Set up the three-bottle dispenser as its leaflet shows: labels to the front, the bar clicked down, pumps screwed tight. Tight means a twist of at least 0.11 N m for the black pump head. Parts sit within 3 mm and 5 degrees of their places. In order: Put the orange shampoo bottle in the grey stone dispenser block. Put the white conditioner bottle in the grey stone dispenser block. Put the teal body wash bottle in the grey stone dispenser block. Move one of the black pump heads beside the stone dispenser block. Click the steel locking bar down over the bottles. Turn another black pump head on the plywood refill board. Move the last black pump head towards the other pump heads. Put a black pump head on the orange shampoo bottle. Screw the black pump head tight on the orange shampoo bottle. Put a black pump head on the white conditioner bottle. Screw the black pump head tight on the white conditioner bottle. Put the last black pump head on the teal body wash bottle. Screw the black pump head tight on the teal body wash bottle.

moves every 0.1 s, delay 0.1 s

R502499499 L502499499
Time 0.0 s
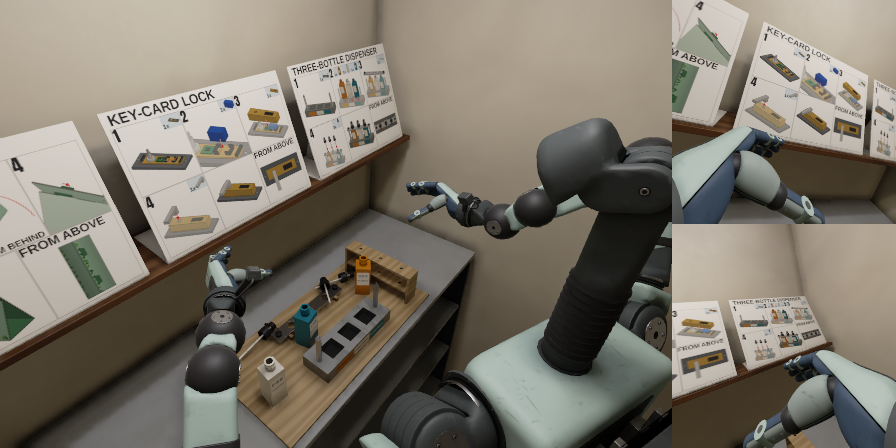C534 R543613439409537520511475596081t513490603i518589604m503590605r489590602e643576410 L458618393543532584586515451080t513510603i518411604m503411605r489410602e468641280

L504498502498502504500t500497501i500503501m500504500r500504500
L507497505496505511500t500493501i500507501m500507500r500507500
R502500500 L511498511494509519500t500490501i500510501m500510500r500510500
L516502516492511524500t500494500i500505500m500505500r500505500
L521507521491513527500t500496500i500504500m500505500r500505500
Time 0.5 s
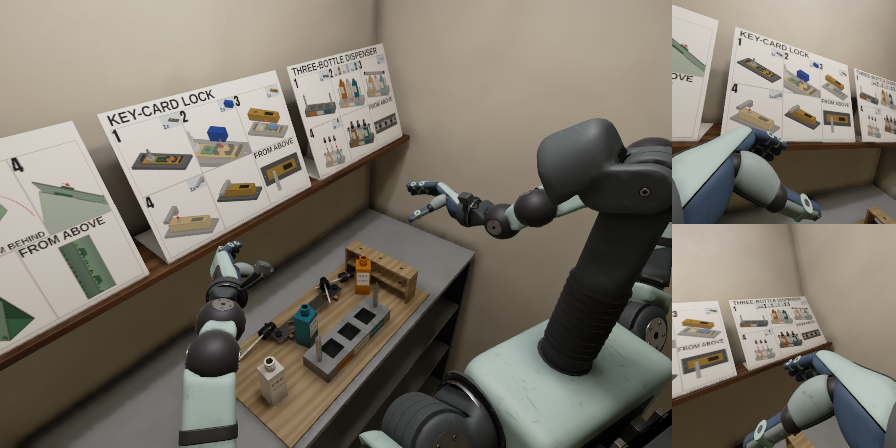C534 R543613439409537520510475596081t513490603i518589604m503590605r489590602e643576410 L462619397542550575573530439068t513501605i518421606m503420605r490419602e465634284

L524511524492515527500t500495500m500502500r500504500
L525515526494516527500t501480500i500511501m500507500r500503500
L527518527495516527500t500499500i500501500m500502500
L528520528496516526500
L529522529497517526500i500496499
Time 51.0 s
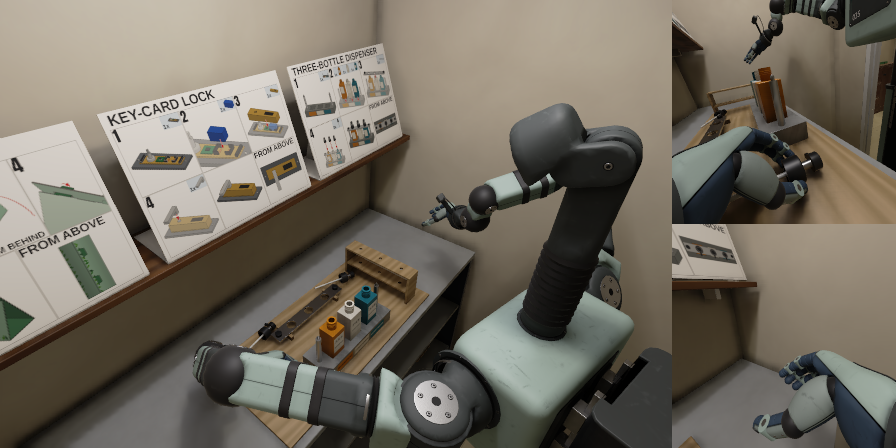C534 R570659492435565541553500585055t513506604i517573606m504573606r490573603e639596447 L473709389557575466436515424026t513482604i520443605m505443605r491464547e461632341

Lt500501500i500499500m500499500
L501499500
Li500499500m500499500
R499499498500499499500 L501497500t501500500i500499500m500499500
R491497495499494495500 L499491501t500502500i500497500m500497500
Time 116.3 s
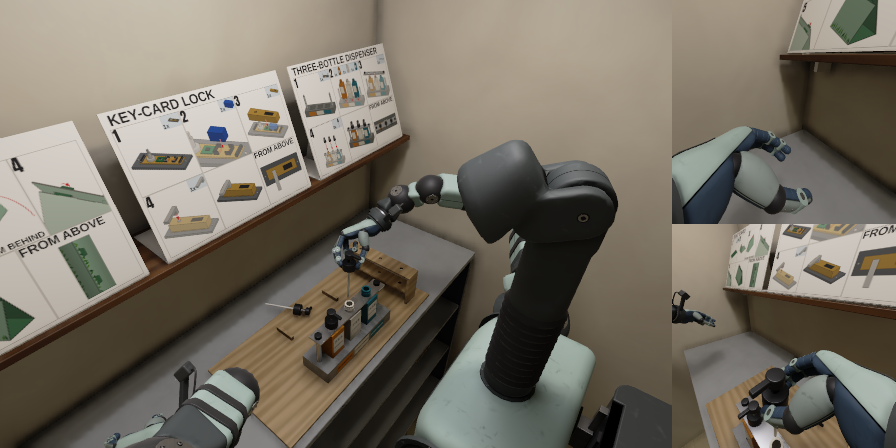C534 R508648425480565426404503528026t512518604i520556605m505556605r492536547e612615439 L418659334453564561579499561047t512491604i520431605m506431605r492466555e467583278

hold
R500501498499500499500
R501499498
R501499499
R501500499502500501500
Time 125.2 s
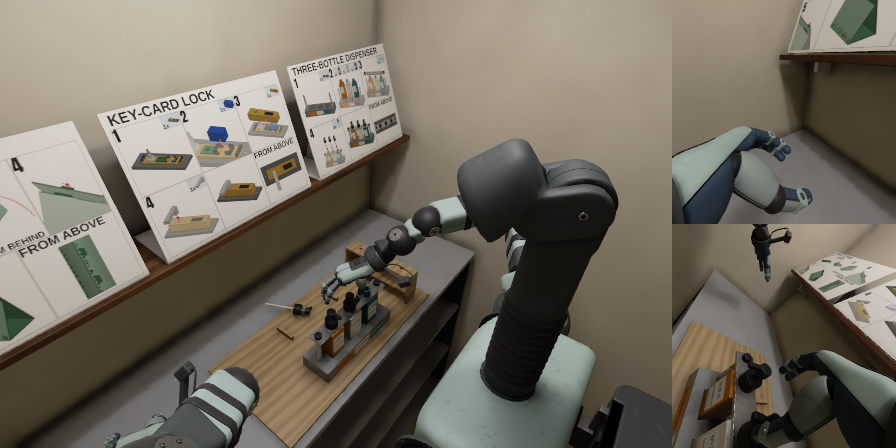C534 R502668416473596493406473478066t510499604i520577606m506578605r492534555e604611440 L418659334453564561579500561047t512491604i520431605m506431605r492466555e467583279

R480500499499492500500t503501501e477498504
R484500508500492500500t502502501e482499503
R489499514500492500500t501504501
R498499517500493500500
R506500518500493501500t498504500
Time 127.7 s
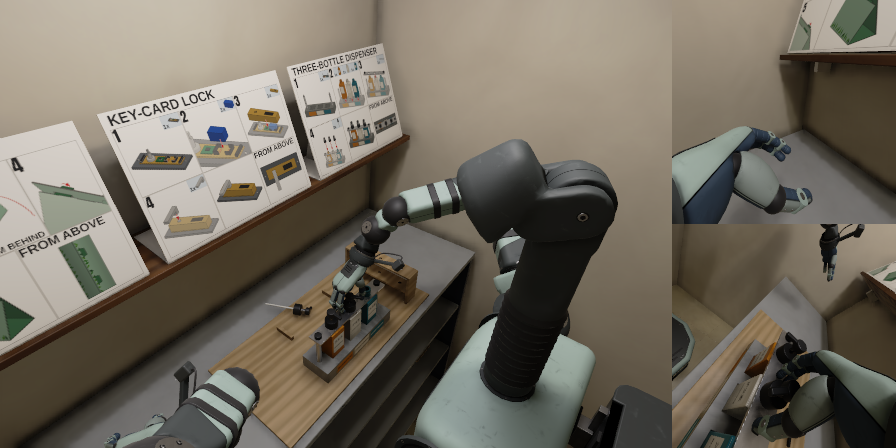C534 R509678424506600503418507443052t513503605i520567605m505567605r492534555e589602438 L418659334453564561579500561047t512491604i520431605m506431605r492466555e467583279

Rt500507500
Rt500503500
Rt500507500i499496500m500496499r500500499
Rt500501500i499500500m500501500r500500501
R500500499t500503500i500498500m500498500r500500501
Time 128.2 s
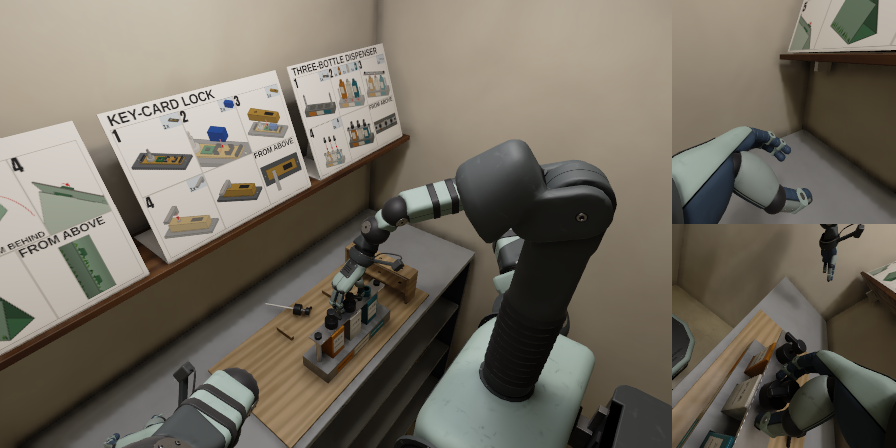C534 R508678424506600503418507443042t513510605i519564605m505564605r492534555e589602438 L418659333453564561579499561047t512491604i520431605m506431605r492466555e467583279

R500502499t500505500i501495500m500495500
R500503500i501495500m500495500
Rt500505500i500495500m500495500
Rt500505500i500495500m500495500
R501499499t500505500i500495500m500495500
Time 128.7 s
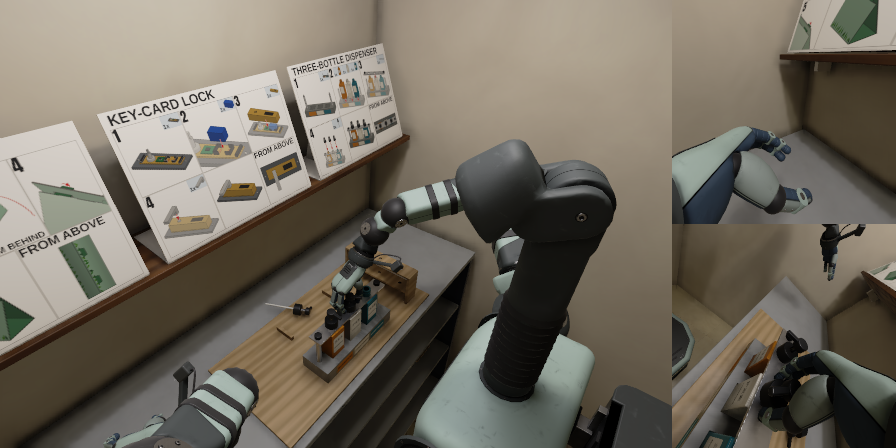C534 R508679424506600503418507443030t513516605i520559605m505559605r492534556e589603439 L418659333453564561579499561047t512491604i520431605m506431605r492466555e467583279

Rt500505500i500495500m500495500
Rt500507499i499497499m500498499r500500499
Rt501515496i499494498m500494497r500500497
Rt502523493i498490497m499491496
R501499499501504500500e501504502
R501499499501511500500t502522494i498488497m500488496r500500498
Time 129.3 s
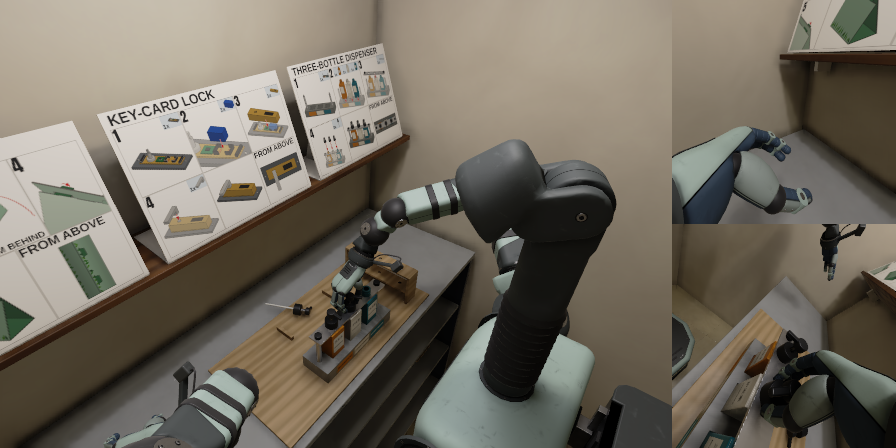C534 R508679424506600503417507445025t513519604i520557605m505557605r492534553e589603439 L418659333453564561579499561047t512491604i520431605m506431605r492466555e467583279

R501499500500516500500t502521494r500500498
R501499500500518500500r500500498
R501499500500518501500
R501499500500517501500r500500498
R501499500500517500500
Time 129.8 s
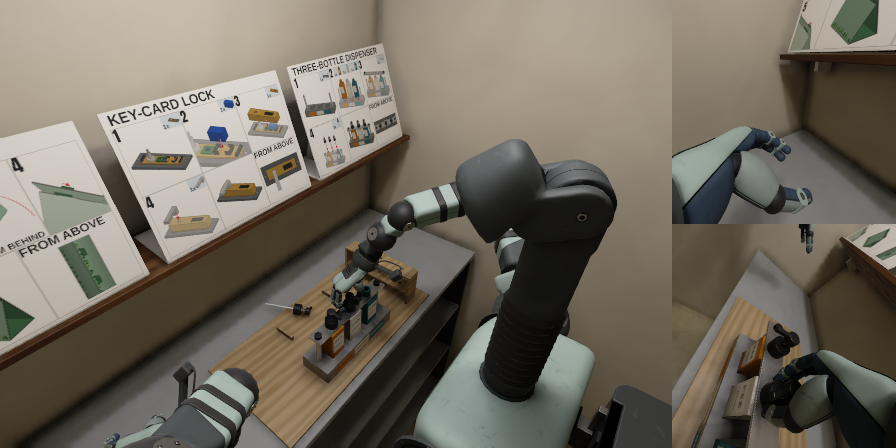C534 R508679424506600501404506474025t511519604i520557606m506557606r492534550e593604439 L418659333453564561579499561047t512491604i520431605m506431605r492466555e467583279

R501499500501517500500
R501499500501518500500t506521494r500501498
R501499500500518500500
R501499500500518500500
R501499500500517500500t508522494r500501499
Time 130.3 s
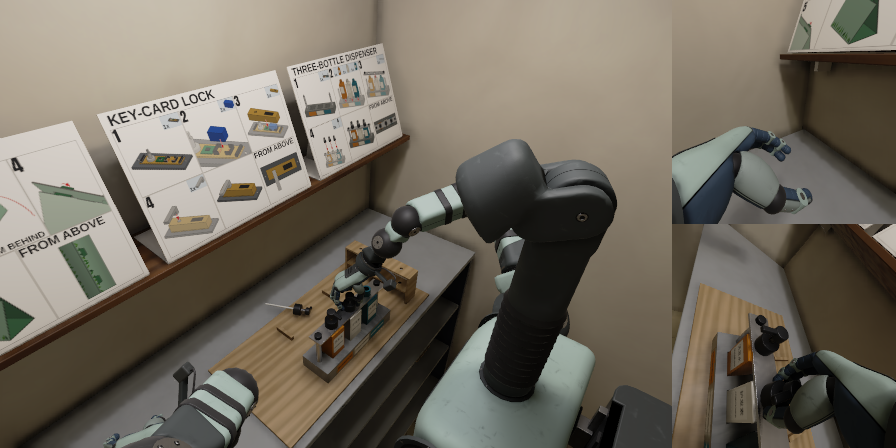C534 R508679424506600499400506506025t509519604i520556606m506557606r492535548e591602438 L418659333453564561579499561047t512491604i520431605m506431605r492466555e467583279

R501499500500515500500
R501499500501511500500
R501499499501507500500t510522494m498487495
R502499499500506500500
R502499500500506500500
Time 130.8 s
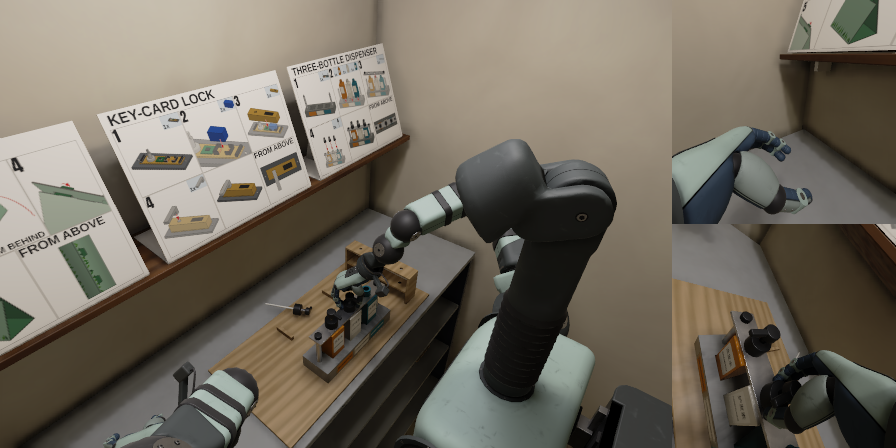C534 R508679424506600498403506525025t509519604i520556606m505557606r492536547e589599437 L418659333453564561579499561047t512491604i520431605m506431605r492466555e467583279

R501499500500506500500t512522493i498488496
R501499499500505500500
hold
hold
Rt513522493m500489495
hold
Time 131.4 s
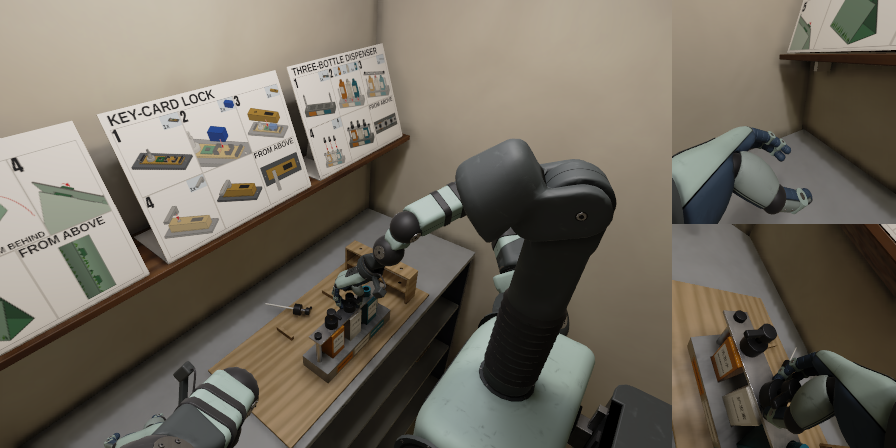C534 R508679424506600498405506530024t510519604i521556605m504556605r492536547e588598437 L418659334453564561579499561047t512491604i520431605m506431605r492466555e467583279

R501499498500498500500
R501499498500492499500
R501499498500487499500t513522493i497487496m500490496e506509504
R501499498500486500500
R501499498500489500500
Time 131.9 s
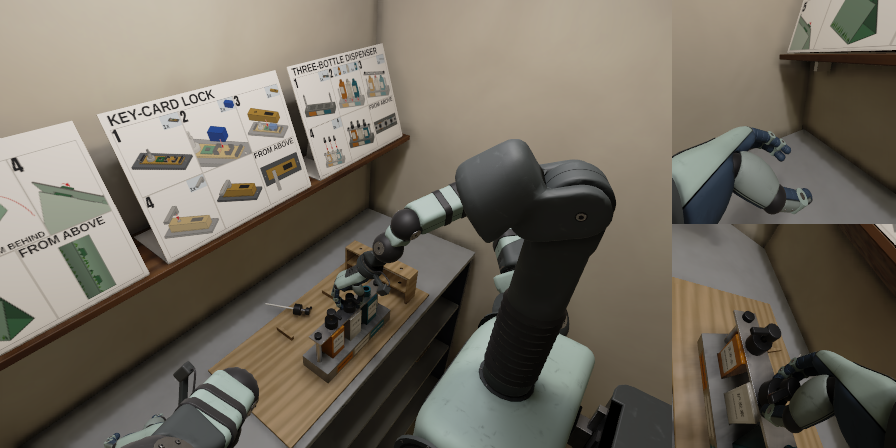C534 R508679424506600499401506514024t514519604i521557605m504555605r492536547e591601438 L418659334453564561579499561047t512491604i520431605m506431605r492466555e467583278

Rt508522493
R501499497500499500500
hold
Rt505522494i497485496m501492497
Rt503511497i498492498m500496498
Rt501500500i501500500m499500500
R501498498t501499500i500501500m499500500
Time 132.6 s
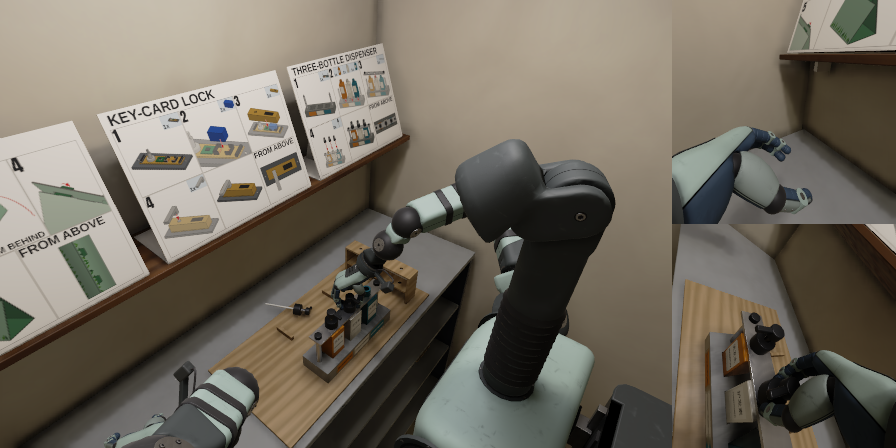C534 R508679424506600499401506509026t514518604i521558606m504556605r492536547e592602438 L418659334453564561579499561047t512491604i520431605m506431605r492466555e467583278

Rm500501500
Rt501500500i500501500
Rt501499500m501501500
R501495499t501496500i500505500m500505500
R501487499t499492499i499507499m501510499r500499504
R500478499500499500500t498498500i499502500m501505500
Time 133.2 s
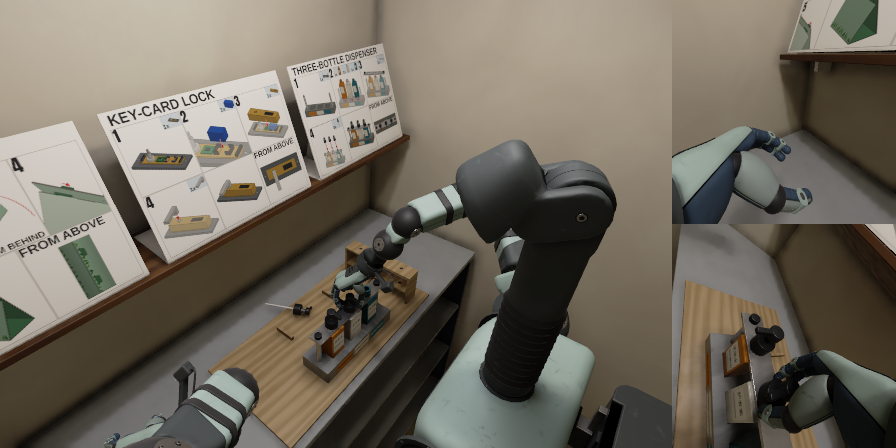C534 R508677424506600499401507509034t516514605i521562606m504560605r492536547e592601437 L418659334453564561579499561047t512491604i520431605m506431605r492466555e467583278

R500470500501498500500t498498500i499503500m501504500r500499505
R497472503503491501500t498497500i500505500m500505500r500499504
R491480506506479503500t499495500i500507500m500507500r500499504
R486491511508472505500
R482501515509471506500
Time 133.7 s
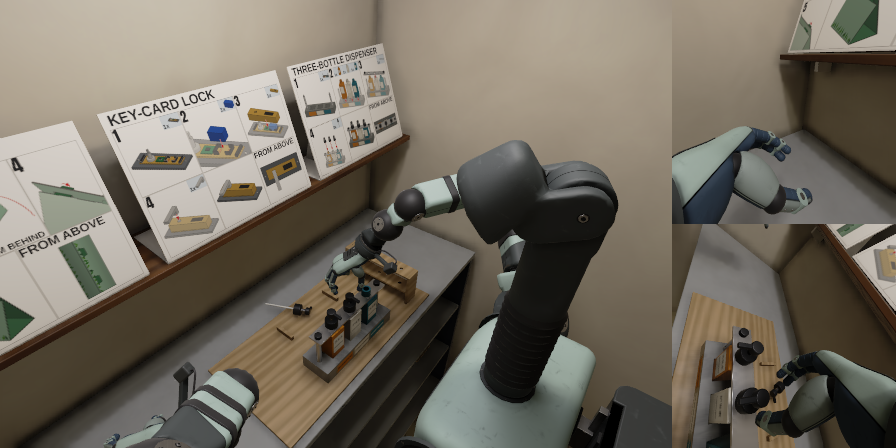C534 R505665426502600507401503487049t513508604i520570606m505570605r492534554e594598436 L418659333453564561579499561047t512491604i520431605m506431605r492466555e467583279

R480509517510471507500
R479513518510471508500
R479517518510472509500
R479521518510472511500
R478525518510472512500
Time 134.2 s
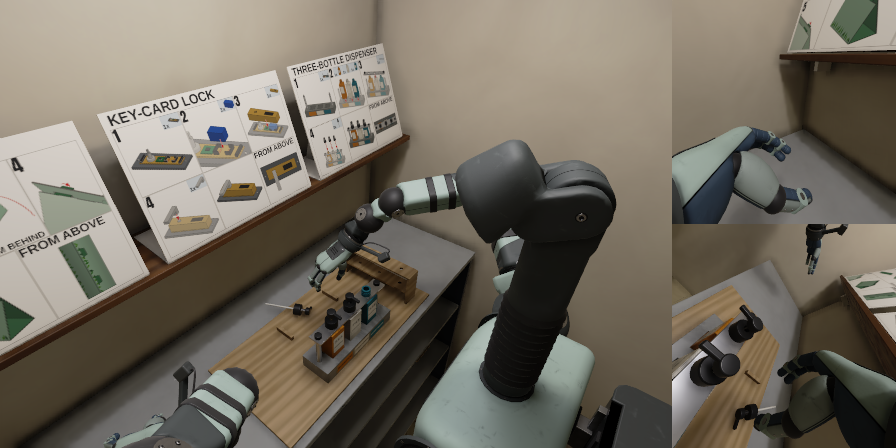C534 R492671436480596520422496438052t513507604i520571606m505572605r492534555e585604439 L418659333453564561579499561047t512491604i520431605m506431605r492466555e467583279

R478529519511473513500
R479535518511474513500e473529507
R480541516510475514500e471536506
R483541513509478513500e472538504
R488536509507484510500e477533501
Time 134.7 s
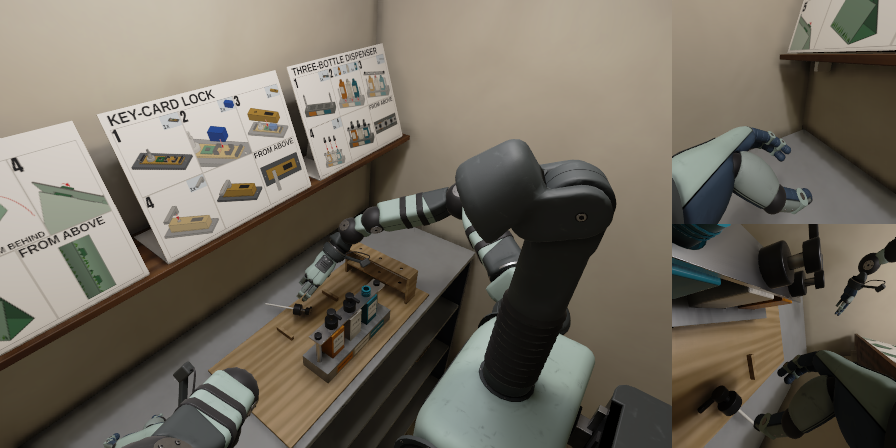C534 R479690446447583518462497407052t513507604i520571606m505572605r492534555e571620442 L418659333453564561579499561047t512491604i520431605m506431605r492466555e467583279

R494524504504491507500
R499511500502496503500
hold
hold
hold
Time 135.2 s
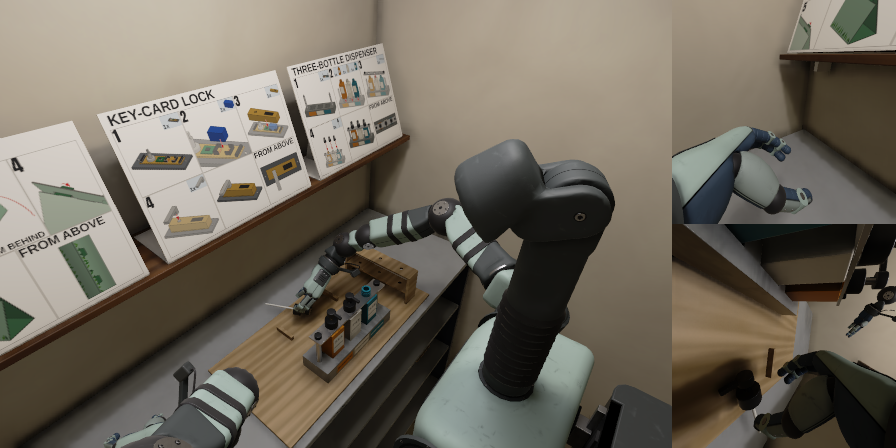C534 R476699448439577516475499403052t513507604i520571606m505572605r492534555e567625442 L418659333453564561579499561047t512491604i520431605m506431605r492466555e467583278

hold
hold
R501498500
R501498500
hold
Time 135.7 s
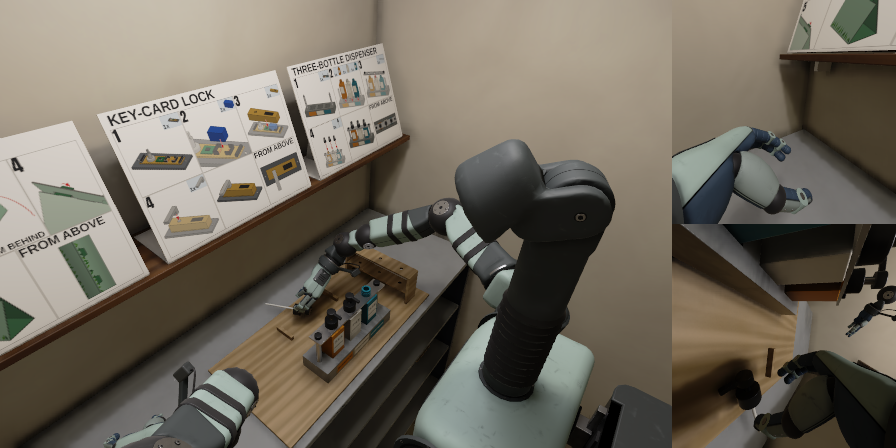C534 R476699448439577516474499403052t513507604i520571606m505572605r492534555e567625442 L418659333453564561579499561047t512491604i520431605m506431605r492466555e467583278

hold
R496510500500499501500
R493521501t500503500i500499500m500498500
R492525501500499501500t500506500i500496500m500495500
R493521502
R496512500t500505500i500496500m500495500
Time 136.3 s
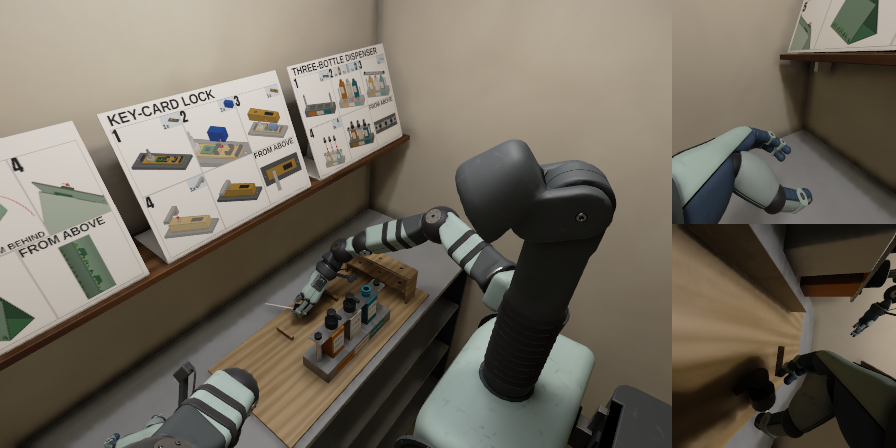C534 R473707449438577515476499403046t513511604i520569606m505569605r492534555e561634440 L418659334453564561579499561047t512491604i520431605m506431605r492466555e467583278

Rt500504500i500495500m500495500
Rt500504500i500494500m500495500
Rt500504500i500494500m500495500
Rt500504500i500494500m500495500
Rt500504500i500493500m500495500
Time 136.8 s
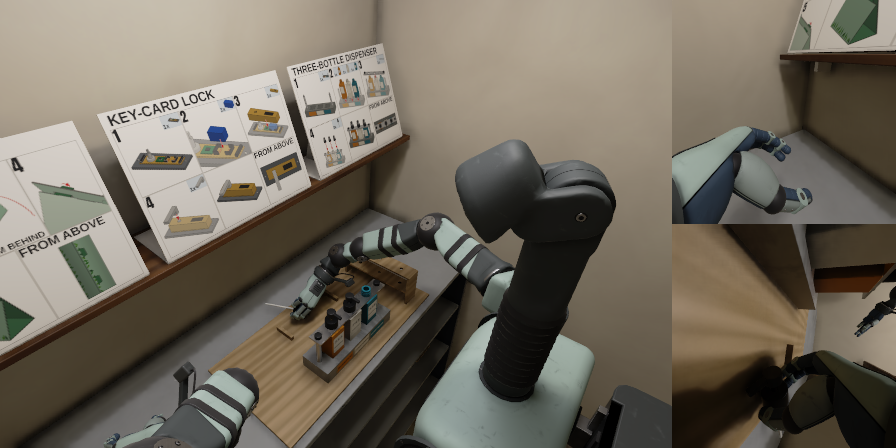C534 R472709449437577515476499403032t513517605i520561606m505561605r492534555e561635440 L418659333453564561579499561047t512491604i520431605m506431605r492466555e467583278

Rt499501500i500493500m500495500
Rt500503499i500497499m500499499
Rt501512497i499495498m500497498r500500499
Rt502520495i499493497m500494497r500500497
Rt502521494i498491497m500492497
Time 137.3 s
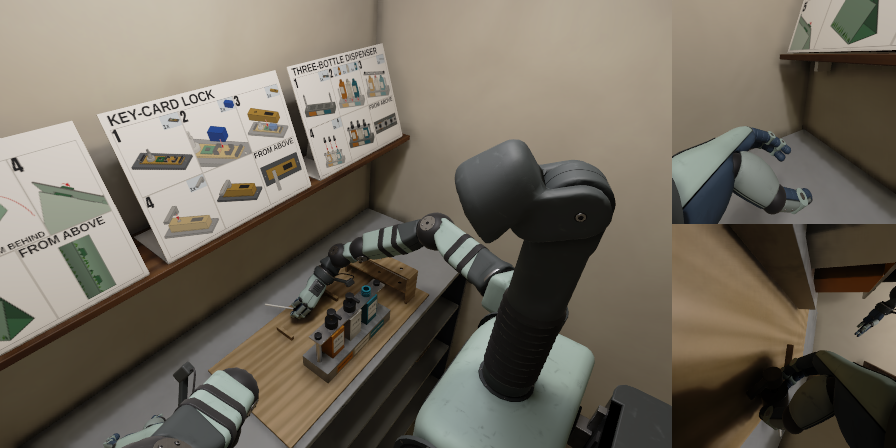C534 R472709449438577515476499403027t513518604i520557605m505559605r492534555e561635440 L418659333453564561579499561047t512491604i520431605m506431605r492466555e467583278

Rt501520495i498490498m500491498
Rt501519495r500500498
Ri499489497m500491497r500500498
Rr500500498
hold
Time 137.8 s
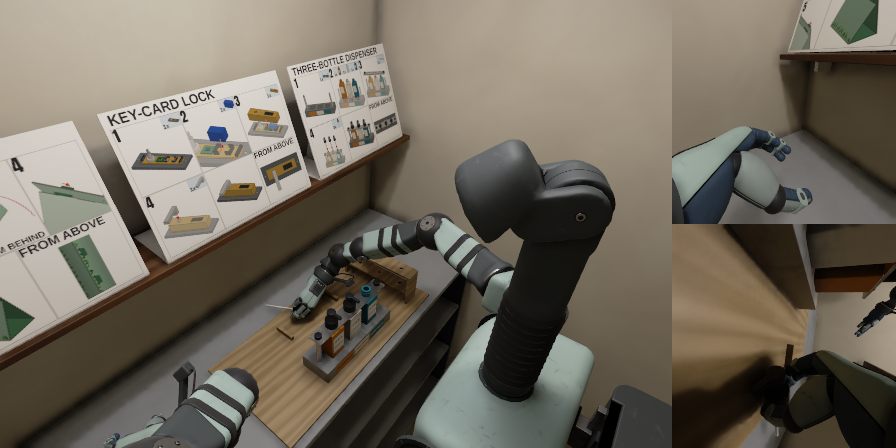C534 R472709449438577515476499403026t513519604i520557605m505558605r492534551e561635440 L418659333453564561579499561047t512491604i520431605m506431605r492466555e467583278

Ri499490497r500500498
hold
R501496499
R501489499r500501499
R503480499498502498500
R505470498495506496500
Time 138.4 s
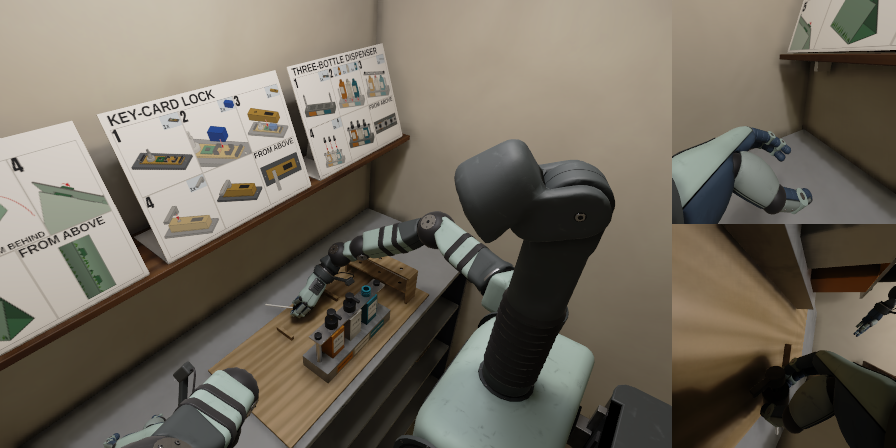C534 R472706449438577515475499403026t513519604i521557605m505558605r492534548e562631440 L418659334453564561579499561047t512491604i520431605m506431605r492466555e467583278

R509464497490511494500r499501499
R515461495484516491500
R520460495481520489500
R523460494480521488500e530483503
R526460494479520488500e532486502
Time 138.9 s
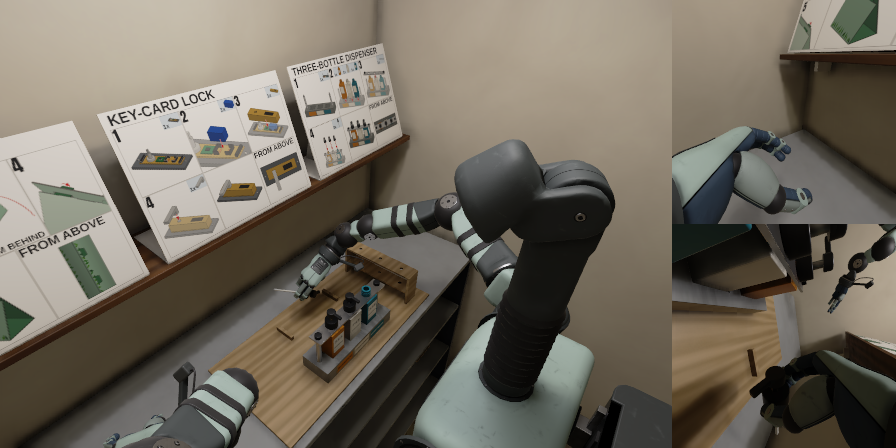C534 R480687447455589508448481417026t513519604i521557605m505558605r491536547e576619443 L418659333453564561579499561047t512491604i520431605m506431605r492466555e467583278

R528461494479520488500e532489501
R528462493479520488500
R529463493479519488500
R529465493479519488500
R529466493478519488500
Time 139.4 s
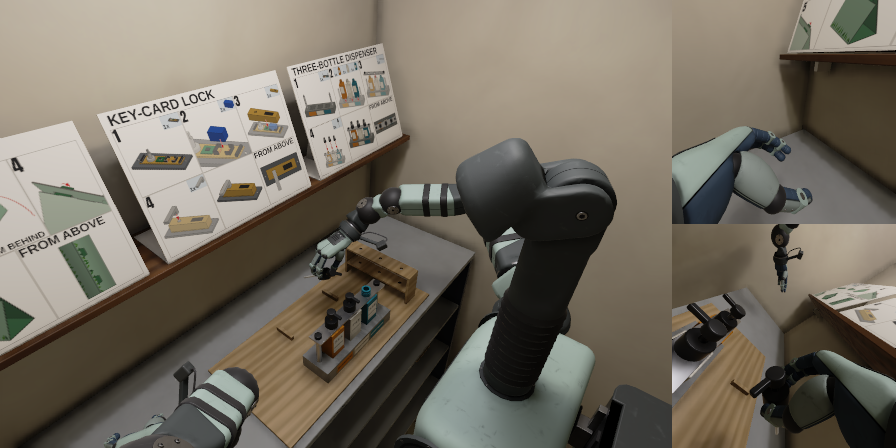C534 R496666443476596484417471453026t513519604i521557605m505558605r491536547e595614442 L418659334453564561579499561047t512491604i520431605m506431605r492466555e467583279

R529468494478519489500
R528470494478519489500
R528473494477519488500
R527476494477518488500
R525483495477518489500
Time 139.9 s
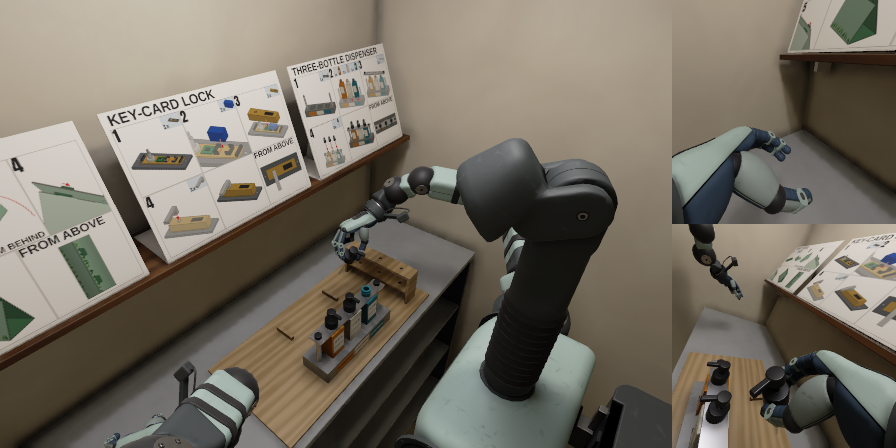C534 R511650439485586452402481498026t513519604i521557605m505558605r491536547e610614440 L418659334453564561579499561047t512491604i520431605m506431605r492466555e467583279

R522491496477518489500
R516500497481515491500
R509509498488509494500t503520494r500501499
R504512498494504497500
hold
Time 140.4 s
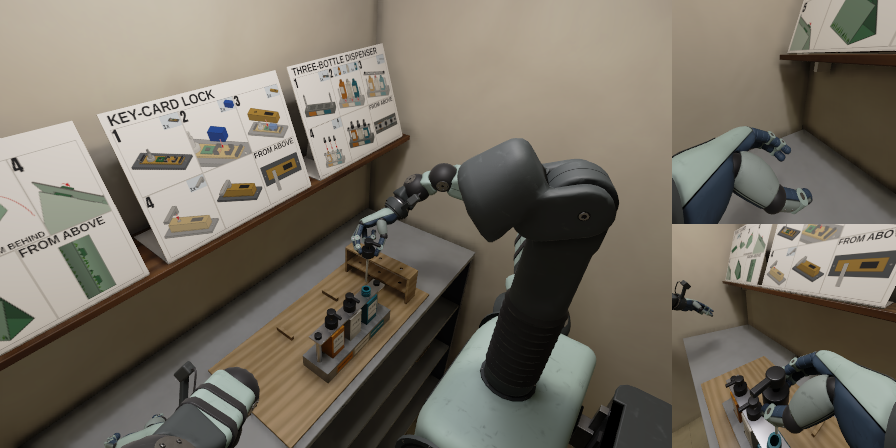C534 R520649438483569430403502526026t514519604i521557605m505558605r491536547e617619438 L418659334453564561579500561047t512491604i520431605m506431605r492466555e467583279

hold
R500499499500500500500
Rt501519495i498490497
R501500499500501501500
R501503499500504502500
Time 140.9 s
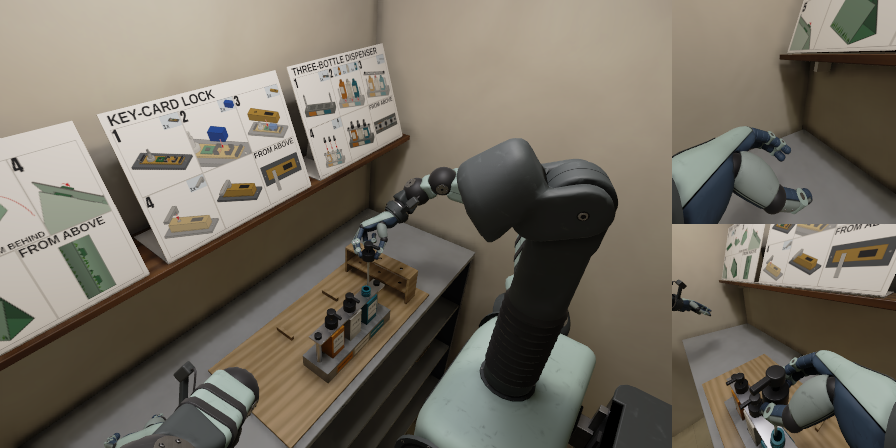C534 R520650438482569430404502527026t514519604i520557605m505558605r491536546e617620438 L418659334453564561579499561047t512491604i520431605m506431605r492466555e467583279

R501509500501505502500
R500517500501504502500
R500524499
R500529499
R500531499
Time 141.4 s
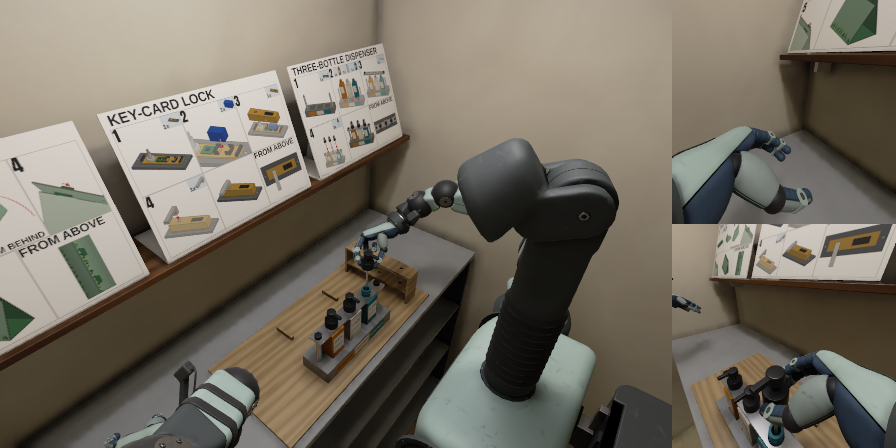C534 R520661438476569431405500532026t514519604i520557605m505558605r491536546e620624438 L418659334453564561579499561047t512491604i520431605m506431605r492466555e467583279

R501531499
R501528499
R501523499t500520494
R500514498
R500506498
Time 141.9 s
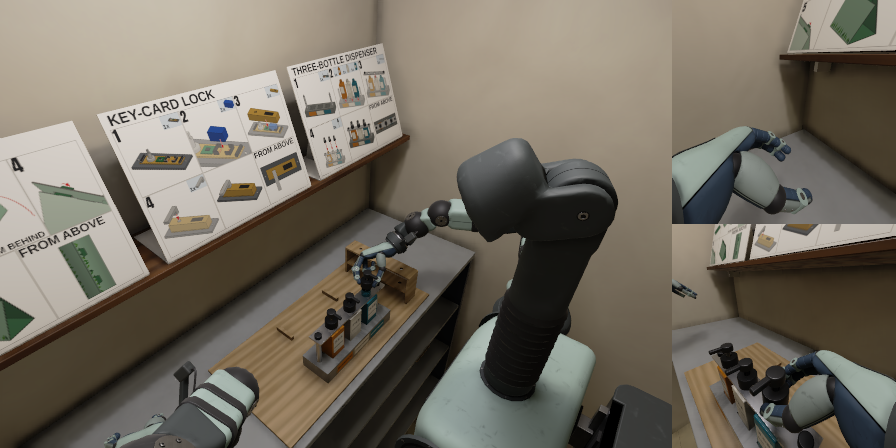C534 R520674438476569431405500532026t514519604i520557605m505558605r491536546e619627438 L418659334453564561579499561047t512491604i520431605m506431605r492466555e467583279

hold
R501499499
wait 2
R500501500500501500500
R500503500
R501504499
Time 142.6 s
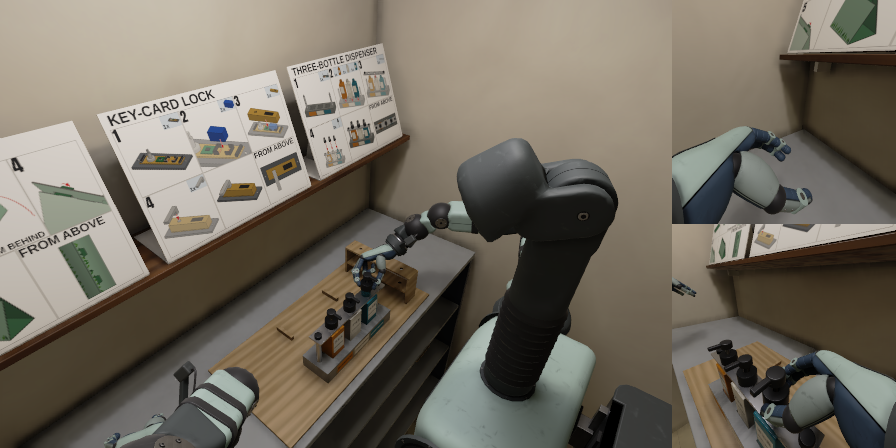C534 R520675438476569431406500533026t513519604i520557605m505558605r491536546e619627438 L418659334453564561579499561047t512491604i520431605m506431605r492466555e467583279

R501504499
R500505499
R500504499
R501503499
R501502499
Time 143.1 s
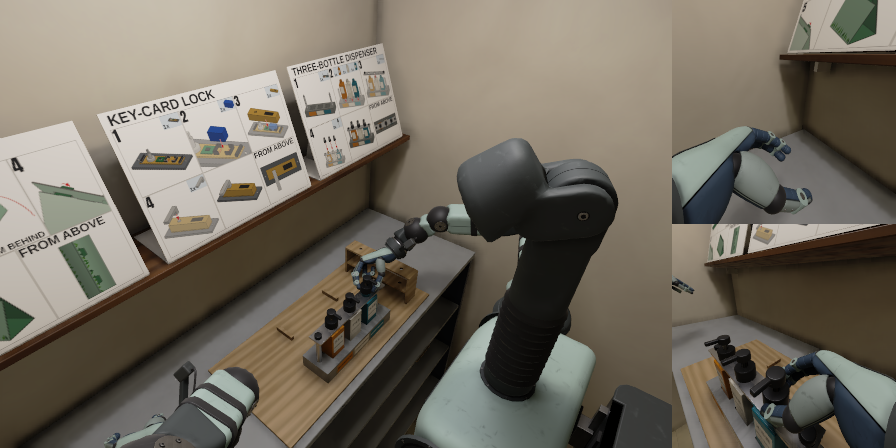C534 R520678438476569432406500533026t513519604i520557605m505558605r491536546e619628438 L418659334453564561579499561047t512491604i520431605m506431605r492466555e467583279

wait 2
Rt500515496i499493498m500494498
Rt500505499i500497499m500498499
Rt500499500i500501500m500501500
hold
R501498499t500499500
R501497500i500501500m500501500
R501492502t500497500i500503500m500503500
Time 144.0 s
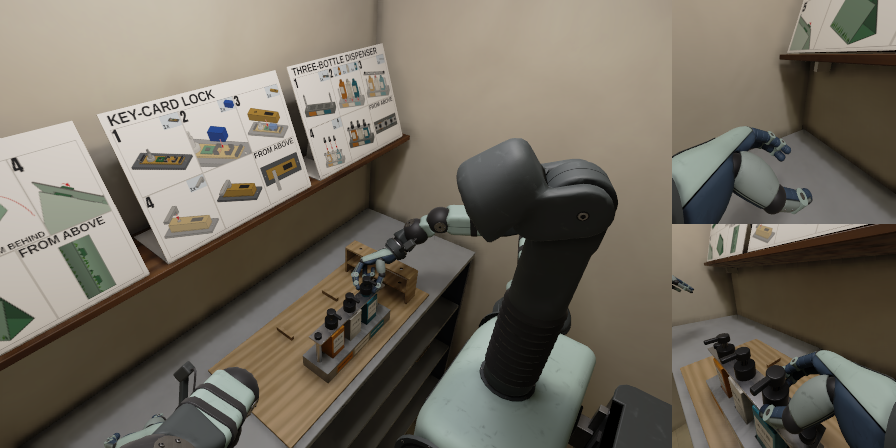C534 R520678438476569431406500533030t514517604i520559605m505560605r491536546e619628438 L418659334453564561579499561047t512491604i520431605m506431605r492466555e467583279

R502486504503500500500t500494500i500508500m500507500r500499503
R501483503513502499500t499491500i499511500m500509500r500499504
R499484501524503499500t499490500i499511500m500511500r500499504
R497486499530504499500t499490500i500511500m500511500r500499505
R496488498531504499500t500493500
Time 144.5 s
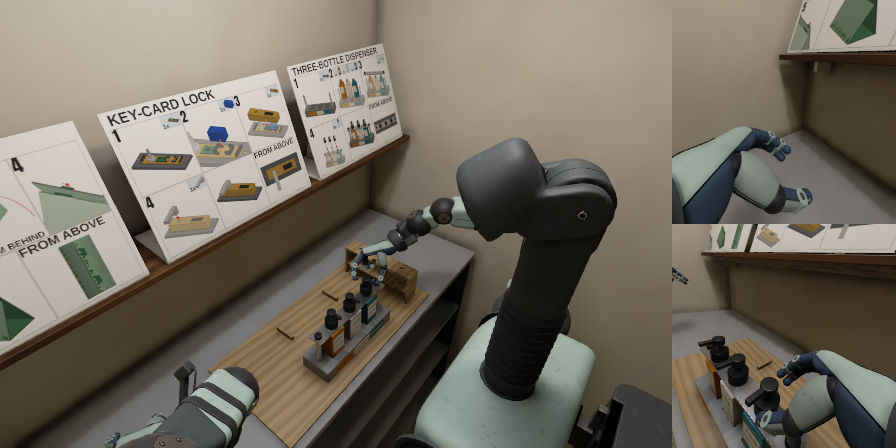C534 R520672441474583451407492535052t513507604i520572606m505572605r491535550e622626437 L418659334453564561579500561047t512491604i520431605m506431605r492466555e467583279

R496490497531504498500r501499504
R496491498530504498500t500498500e496497502
R497492498526504499500e496496502
R498495498520503500500e494494502
R499496499511501500500e495497502
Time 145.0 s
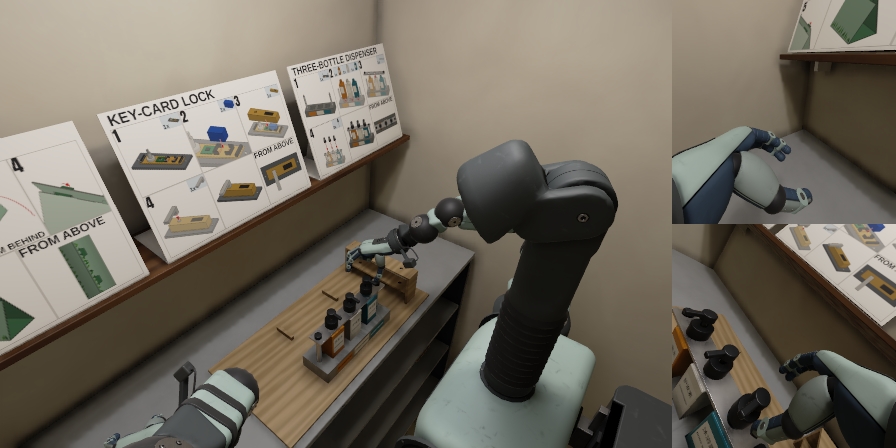C534 R517668442474596502409474533064t512501604i520577605m505577605r492534555e621623437 L418659334453564561579499561047t512491604i520431605m506431605r492466555e467583279

Re497498501
hold
hold
R500500492500498500500
R498500484500496500500
